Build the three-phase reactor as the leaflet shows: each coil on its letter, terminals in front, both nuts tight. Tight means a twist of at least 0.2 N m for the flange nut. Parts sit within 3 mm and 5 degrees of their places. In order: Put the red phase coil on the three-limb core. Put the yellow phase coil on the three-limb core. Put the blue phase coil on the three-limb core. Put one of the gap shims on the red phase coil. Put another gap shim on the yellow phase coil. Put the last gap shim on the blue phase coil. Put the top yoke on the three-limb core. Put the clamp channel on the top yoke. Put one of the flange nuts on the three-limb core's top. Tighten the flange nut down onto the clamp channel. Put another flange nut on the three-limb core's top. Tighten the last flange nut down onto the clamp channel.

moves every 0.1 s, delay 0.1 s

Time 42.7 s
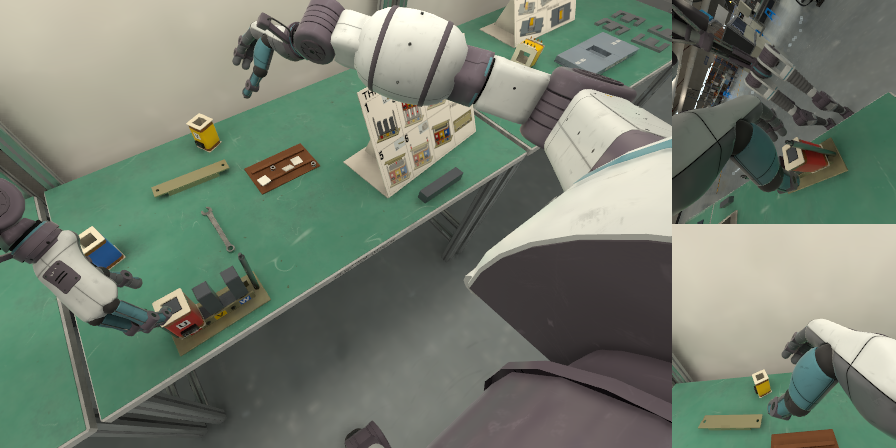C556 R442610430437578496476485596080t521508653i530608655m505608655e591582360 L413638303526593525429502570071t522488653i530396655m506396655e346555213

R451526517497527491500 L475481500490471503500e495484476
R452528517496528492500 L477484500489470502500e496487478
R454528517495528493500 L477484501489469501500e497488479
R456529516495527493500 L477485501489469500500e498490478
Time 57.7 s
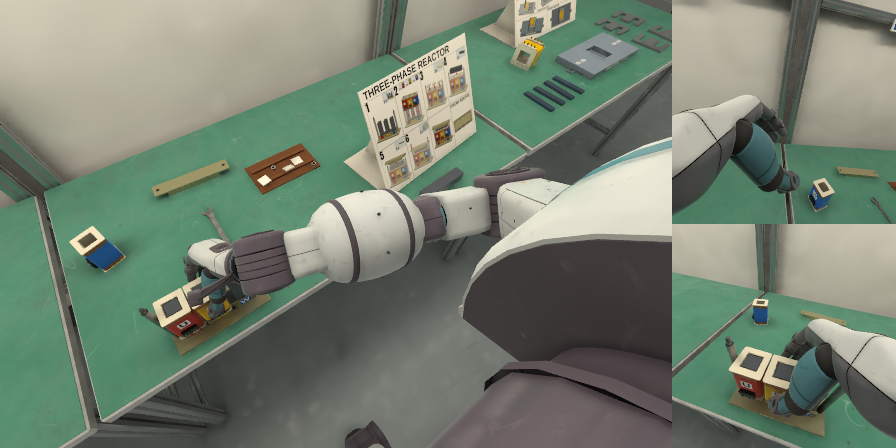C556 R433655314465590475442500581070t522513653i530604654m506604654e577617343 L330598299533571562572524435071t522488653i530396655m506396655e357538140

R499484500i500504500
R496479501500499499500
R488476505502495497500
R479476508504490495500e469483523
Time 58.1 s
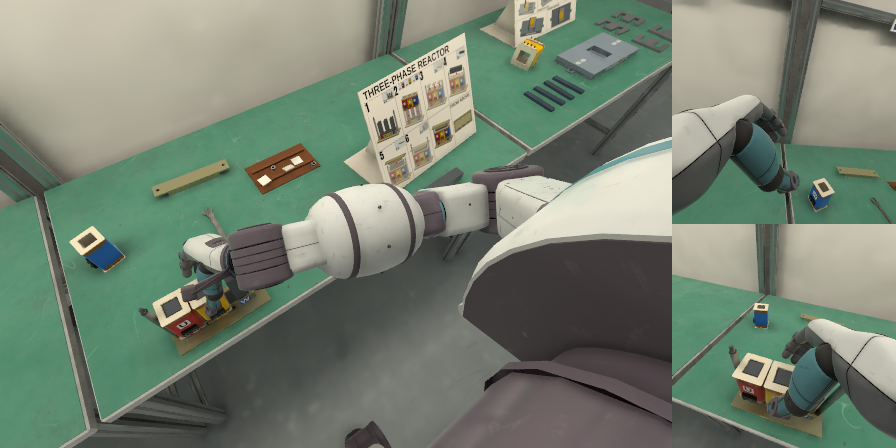C556 R432649314466591475441500581079t521508653i530608654m506608654e575616344 L330598299533571562572524435071t522488653i530397655m506396655e357538140

R471480510507483492500e459476529
R466485512510478489500e452472529
R465489512513474489500e451470526
R466491510515473490500e453469522
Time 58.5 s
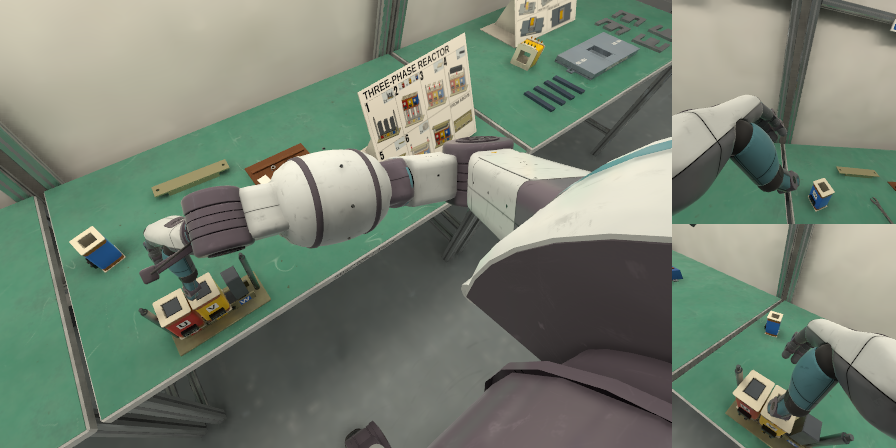C556 R422641318482596479424500565080t521508653i530608654m506608654e558607355 L330598299533571562572524434071t522488653i530396655m506396655e357538140

R468494509516473492500e456471518
R467494510516472493500
R468497510517472495500
R468497510517473498500
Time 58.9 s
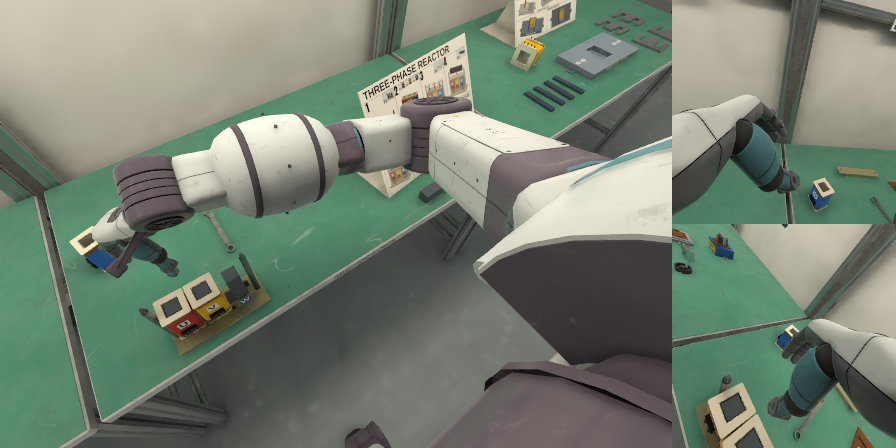C556 R408638322500600499404500528080t521508653i530608654m506609654e538594363 L330598299533571562572524434071t522488653i530397655m506396655e357538140

R470499509517473499500
R470500509518473501500e477478505
R471501509518473503500e482480505
R472501510517472505500e487483504
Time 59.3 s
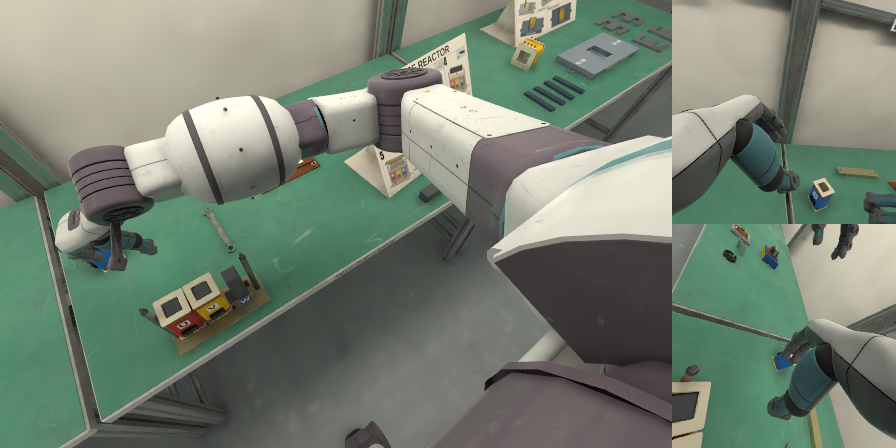C556 R394637328496596526401500487080t521508653i530608654m506609654e525584365 L330598299533571562572524434071t522488653i530397655m506396655e357538140

R473504510516472507500e491487504
R472504511516473509500e494486504
R473507512515473510500
R472508513513474511500
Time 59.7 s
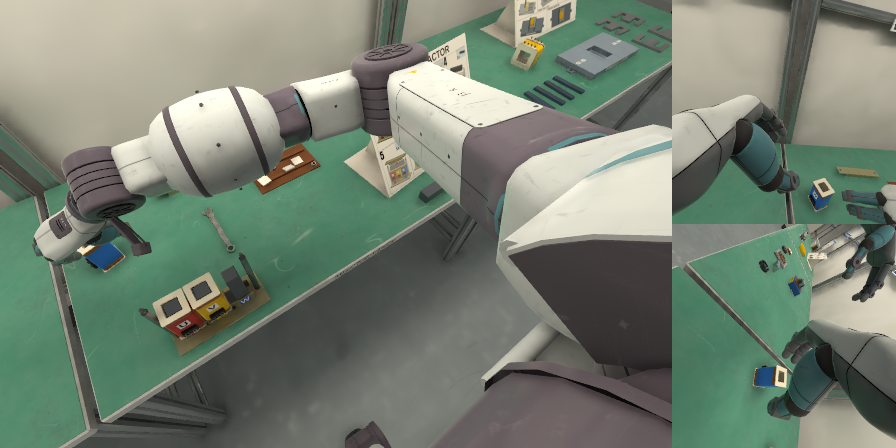C556 R380638332473586544415500448080t521508653i530608654m506609654e520577367 L330598299533571562572524434071t522488653i530397655m506396655e357538140

R473512512509478510500
R476515511506484508500
R482517508504491505500
R489517505502496503500
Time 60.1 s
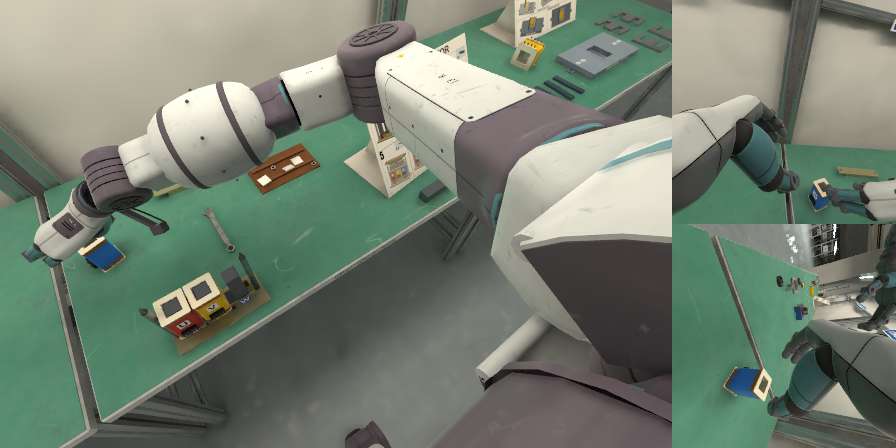C556 R367642338447573544436499424080t521508653i530608654m506609654e515571367 L330598299533571562572524435071t522488653i530397655m506396655e357538140

R496512502500498501500
hold
hold
hold
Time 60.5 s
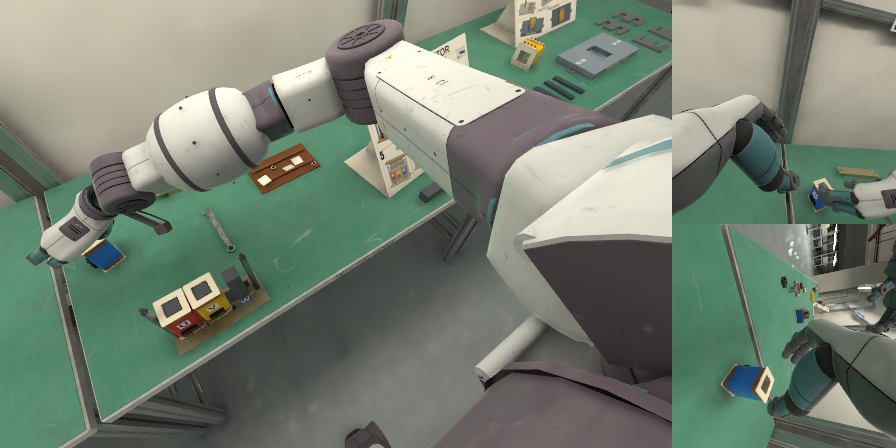C556 R364646339444571543439499421080t521508653i530608654m506609654e512571366 L330598299533571562572524435071t522488653i530396655m506396655e357538140

hold
hold
R496509503
R492518506
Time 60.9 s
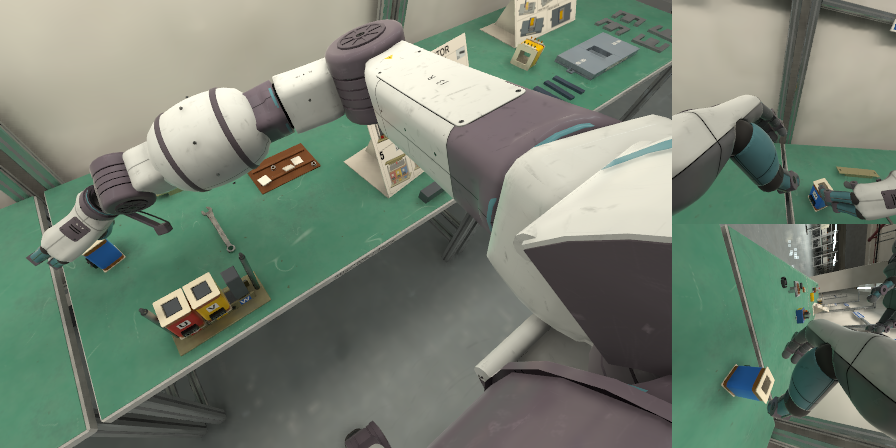C556 R364647339444571543439499421080t521508653i530608654m506609654e512571366 L330598299533571562572524435071t522488653i530397655m506396655e357538140

R489528509
R486531511
R488527510
R491518508
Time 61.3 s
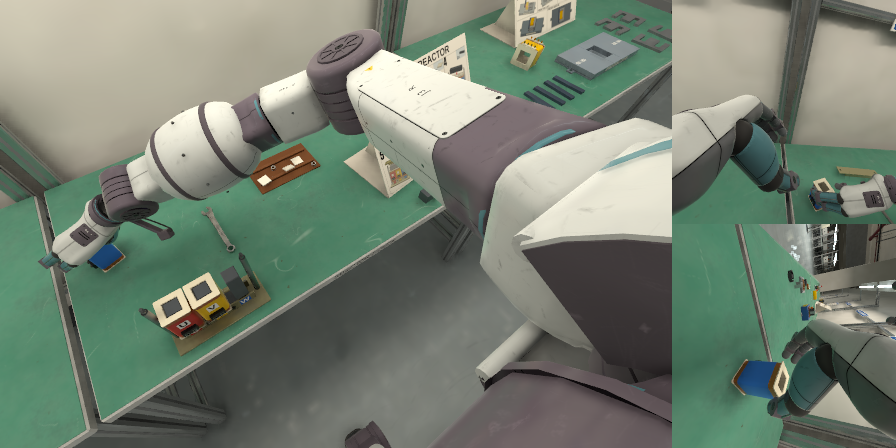C556 R359659343444571542439499421080t521508653i530608654m506609654e506573363 L330598299533571562572524435071t522488653i530397655m506396655e357538140

R494512506
R496508503
R499505501
hold
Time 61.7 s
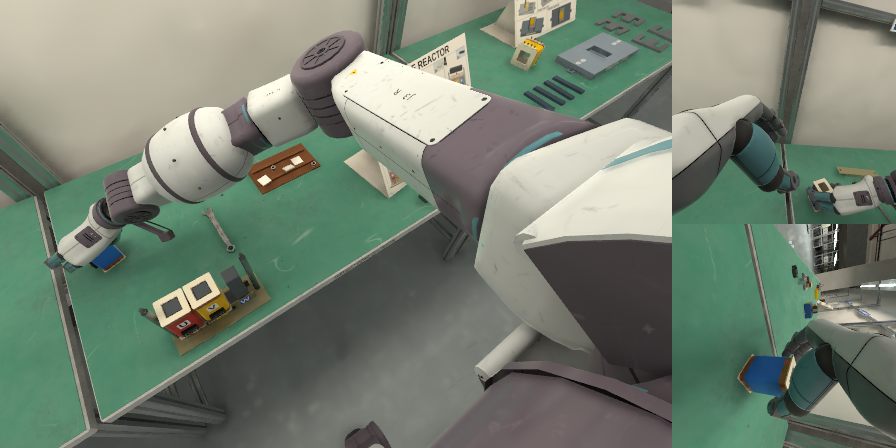C556 R356664345444571543439499421080t521508653i530608654m506609654e500573361 L330598299533571562572524435071t522488653i530396655m506396655e357538140

hold
Rt500503500i500498500m500498500
Rt500506500i500494500m500495500
Rt500510500i500491500m500491500
Rt500511500i500489500m500490500
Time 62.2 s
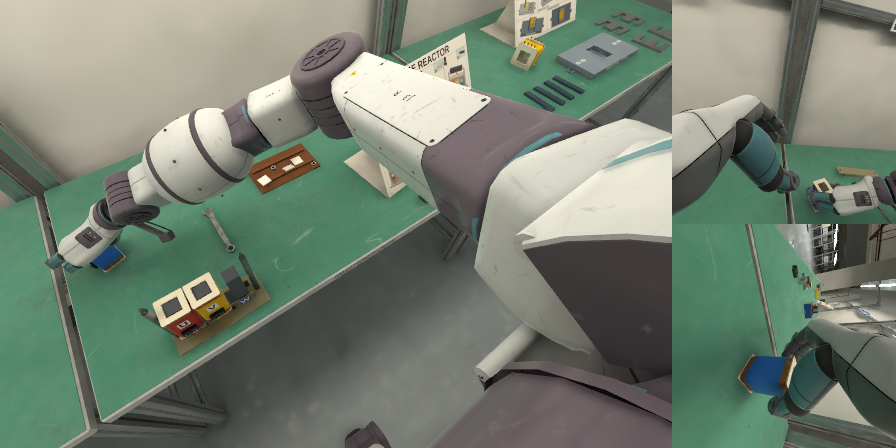C556 R356664345444571543439499421073t522512653i530604654m506606654e500573361 L330598299533571562572524435071t522488653i530397655m506396655e357538140

Rt500511500i500489500m500489500
Rt500510500i500489500m500489500
Rt500498500i500493500m500488500
Rt500502500i500497500m500499500
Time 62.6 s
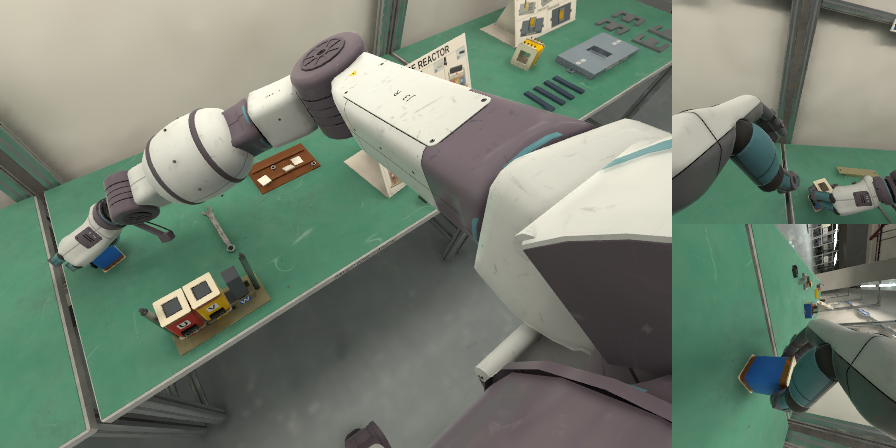C556 R356664345444571543439499421053t522520653i530594655m506594655e500573361 L330598299533571562572524435071t522488653i530397655m506396655e357538140

Rt501515497i500491498m500497498
Rt502529494i500485496m500495497
Rt502531493i500482496m500492497
Rt502531493i500479495m500488497
